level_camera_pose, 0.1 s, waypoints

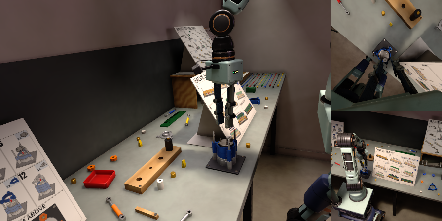R 154 260 638, -1 100 0, -47 -1 88, 29. Base. Camera 411, -4 31 95, 99 12 0
R539565410499600500453499588029 B500500500

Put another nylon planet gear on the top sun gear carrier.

R533563411500600500451500587029
